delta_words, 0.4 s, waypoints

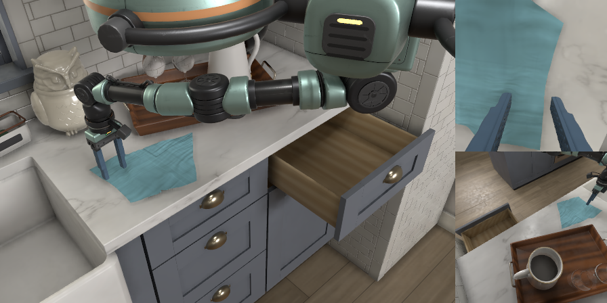R -329 736 854, 0 100 0, -65 0 -76, 46. Camera 1695, -3 63 78, 100 4 0

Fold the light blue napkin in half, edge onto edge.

R right 2 down 32 away 9 cw 3
